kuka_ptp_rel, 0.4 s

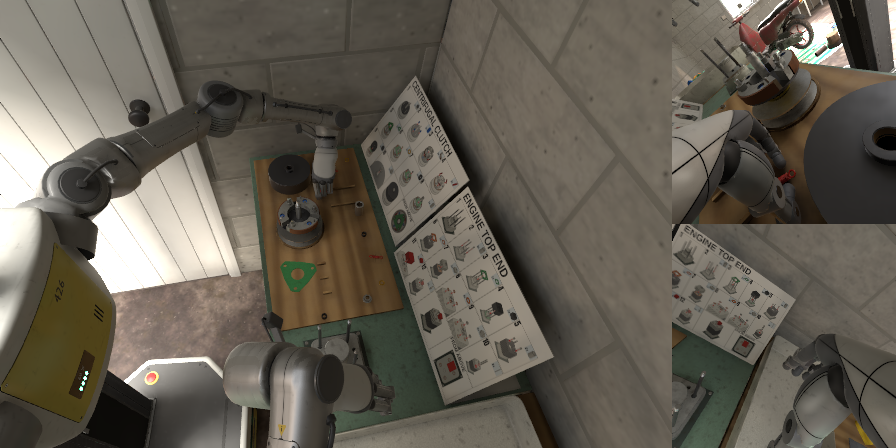R joints 78 53 -53 118 -118 96 -105, 553 -97 311, 0 0 -100, 100 0 0, 104, tips 9 -10 133, 25 112 135, 7 113 135, -11 113 131. L joints 50 67 -68 48 133 -83 -117, 543 583 13, 0 -2 -100, 10 99 -3, 11, tips 17 -31 122, 18 -70 124, 7 -47 80, -11 -44 72. Torso joints 733. Base. Camera 511 -262 1041, 6 57 -82, 100 -7 2

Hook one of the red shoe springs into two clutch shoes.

R: PTP_REL {A1 0.02, A2 -0.06, A3 -0.02, A4 -0.07, A5 -0.01, A6 0.01, A7 -0.02}
L: PTP_REL {A1 0.05, A2 -0.22, A3 0.06, A4 -0.48, A5 -0.07, A6 -0.22, A7 -0.17}
L: GRIP(4.0)
L: SET_thumb({thumb_x 1.3, thumb_y -5.0, thumb_z 0.0})
L: SET_index({index_x 1.1, index_y 4.7, index_z -0.2})
